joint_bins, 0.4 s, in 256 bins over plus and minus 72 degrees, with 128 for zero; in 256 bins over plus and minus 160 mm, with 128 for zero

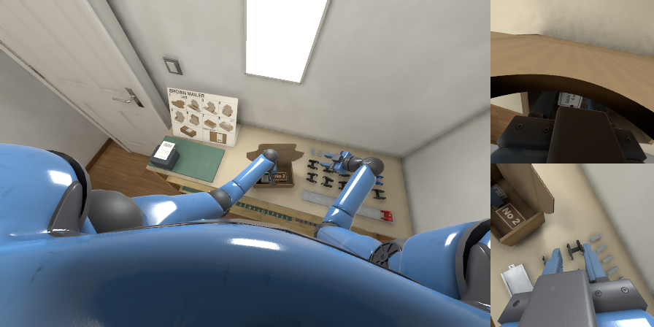R joints 31 9 93 38 -88 -97, 542 -332 1018, 48 42 -77, 86 -41 31, 40. L joints -34 20 63 0 -83 43, 466 -48 881, -1 0 -100, 15 -99 0, 52. Torso joints 845. Base. Head 9 63. Camera 93 9 1751, 45 7 -89, 15 -99 0

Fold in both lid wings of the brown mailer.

128 128 128 128 128 128 107 128 127 134 128 123 128 147 128 128 128 128 128 128
